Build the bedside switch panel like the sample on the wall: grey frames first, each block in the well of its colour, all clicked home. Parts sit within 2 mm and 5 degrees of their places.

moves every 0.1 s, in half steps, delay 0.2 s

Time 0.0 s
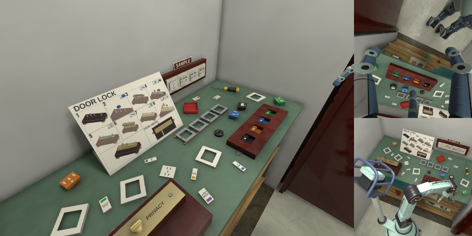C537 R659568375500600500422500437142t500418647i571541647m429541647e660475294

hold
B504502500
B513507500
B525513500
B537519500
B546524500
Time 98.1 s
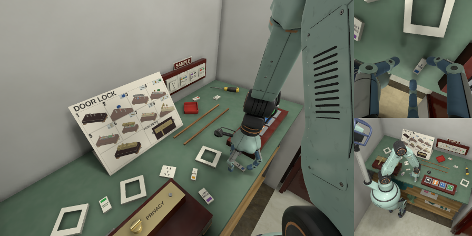C537 R550626344489599492579514560065t500459646i535521647m465520646e547486313

hold
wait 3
R500506502
R500512502
R500522502
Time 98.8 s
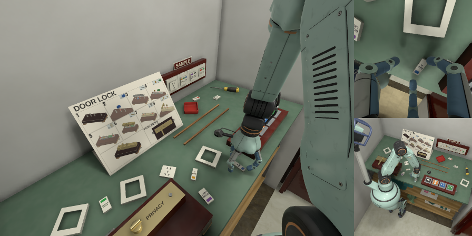C537 R550626344489599492579514560065t500459646i535521647m465520646e547486314

R500530500500502500500t500506500i495497499m504498500
R500526500t500510500
R500516500500500500500t500505500
Rt500505500i496498500m504498500
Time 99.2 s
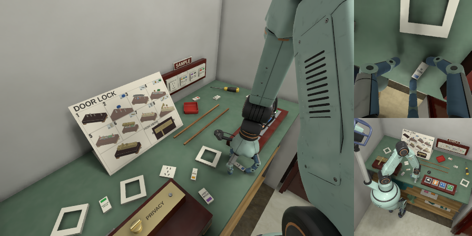C537 R550632344489599492579514560060t500462646i533519646m467519646e548489318

Rt500502500m504499501
Ri496499501
Ri501501501m500501501
Rt500503500i496499500m504499500
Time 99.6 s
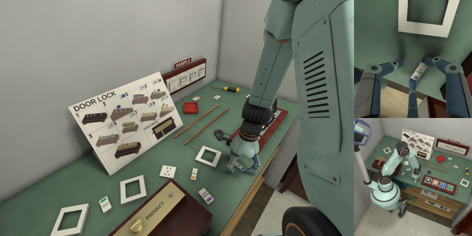C537 R550632345490599492579513560054t500469646i532517646m467518646e548489319

Rt500506498i492496498m508496498
Rt500507498i490495498m510495498
Rt500506498i490495498m510495498
hold
hold
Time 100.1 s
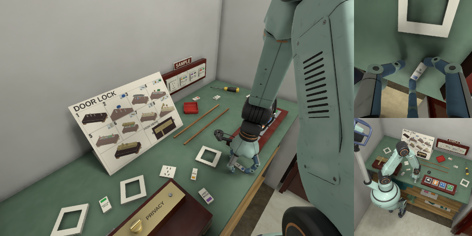C537 R550632345490599492579513560048t500474645i530516645m468516645e548489319

R498496498
R498480498498498502500t500499500i492498499m508498499
R502450502500492502500t500499501
R509428509500478500500t500492503i496502501m505501502
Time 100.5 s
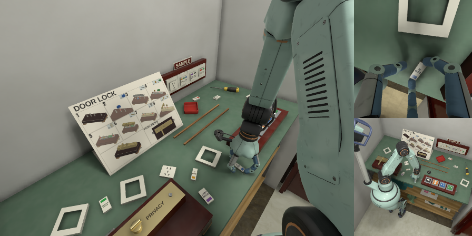C537 R550632345489599492579513560044t500477644i530514646m469515645e548489318

R520440525500448500500i495502501m506501501
R531462544500416498500m507501501
R545484559500400498500t500498500i493500499m508500499
R549496564500394498500i492500499m509500499
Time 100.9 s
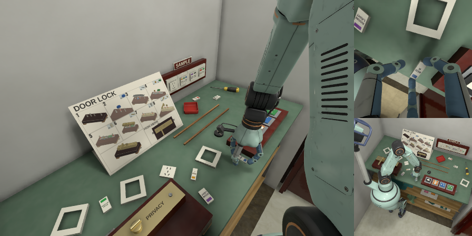C537 R552620347491599490565513575050t500471647i531516647m469516647e547483310

R551500566500390500500
R553500566502390500500i491499498m510499498
R553500566502390500500i490498498
R551500566502392500500i489498497m511498497
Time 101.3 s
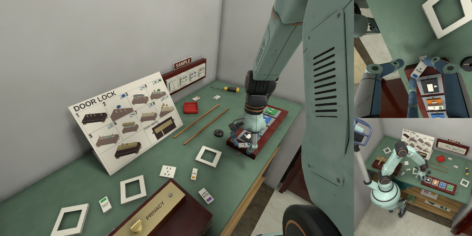C537 R562617360500599487493513599052t500469647i531517648m470517648e550488316

R551500566502392500500i488497497
R553500564502392500500m512497496
R551500564502392500500i487497496
R553500564502392500500i486497496m512497496
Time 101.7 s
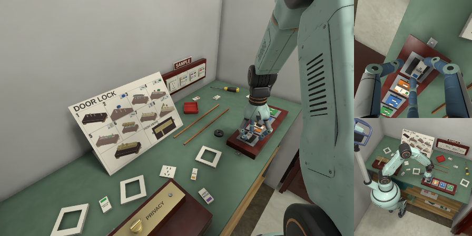C537 R574617375508599492423512562051t500469647i531517648m470517648e554493323

R553500564502392500500m513498496
R551502562500392500500i485497496
R544502555500400500500m514498496
R535500539502414500500i489498497m510499497
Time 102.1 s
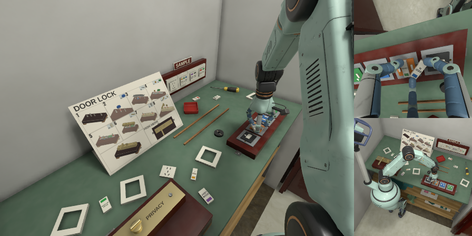C537 R586617390510599500401510487050t500469647i530516647m470516647e559498328

R520502523502446500500
R507506510500476498500
R500504502500492498500i489497496
Ri488497496
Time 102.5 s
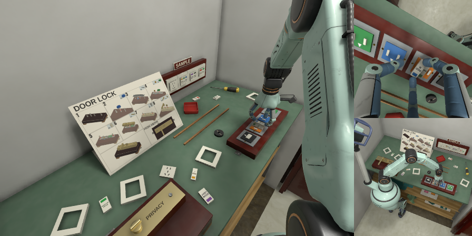C537 R593618399508600506427510433047t500469647i528516647m472515647e564502331

Rm511499497
hold
hold
hold
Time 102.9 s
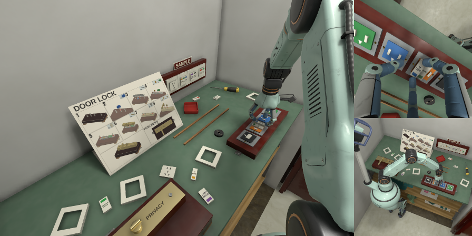C537 R594618399508599506429510430047t500469647i528515647m472515647e564502332

Ri488498496m512499497
Ri487498496
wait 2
R500492500m513500497
R498482502
R496474504
R491472511i486499496
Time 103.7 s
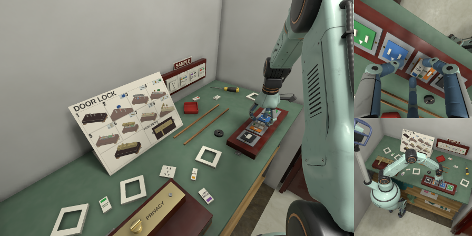C537 R593617399508599506429510430047t500469647i528515647m472516647e564502331

R473482534502500500500m514498496
R452496558
R436510579504500498500m514497496
R429520588
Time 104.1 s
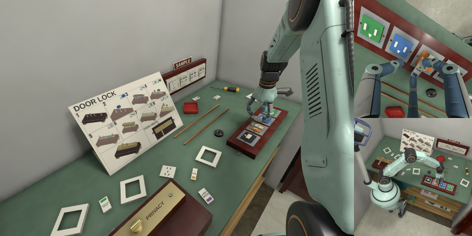C537 R589612404508599507429511430048t500469647i528515647m472517647e562501331

R434540579504500498500m515497496
R449556564
R469560539i485498496
R487556517m515496495
